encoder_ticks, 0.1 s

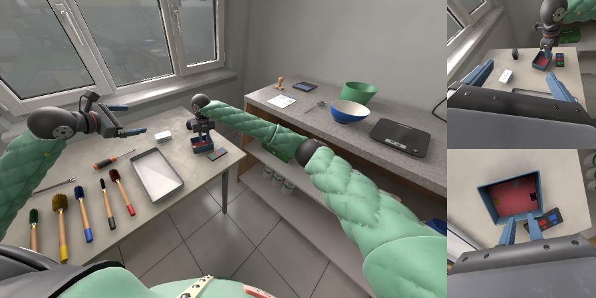R joints 69 5 -73 87 -113 101 46, 743 218 81, 1 1 -100, 49 -87 0, 25. L joints -14 56 34 143 -115 62 -14, 568 429 297, 85 -32 -42, -50 -76 -42, 110. Torso joints 581. Camera 142 19 604, 72 11 -69, 16 -99 0
2830,2107,1213,3033,757,3198,2570,25,1888,2680,2432,3678,739,2751,1886,110,581

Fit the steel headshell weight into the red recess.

2831,2104,1212,3023,760,3200,2566,25,1888,2680,2432,3678,739,2751,1886,110,580
